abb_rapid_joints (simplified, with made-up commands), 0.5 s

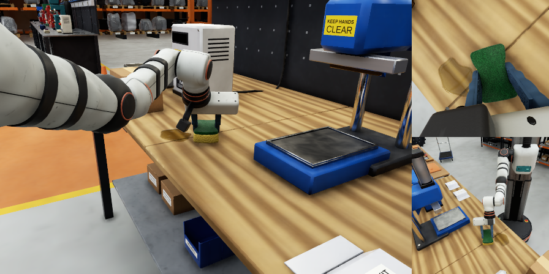R joints 60 0 42 8 -70 -15, 682 -193 890, 51 14 -85, 25 -97 0, 46. Torso joints 742. Camera -71 -432 1175, 89 26 -37, 28 -96 1
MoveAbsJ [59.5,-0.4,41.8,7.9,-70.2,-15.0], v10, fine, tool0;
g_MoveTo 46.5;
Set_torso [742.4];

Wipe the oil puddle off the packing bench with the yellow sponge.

MoveAbsJ [59.9,-5.5,38.5,2.2,-66.6,-9.2], v80, fine, tool0;
g_MoveTo 45.4;
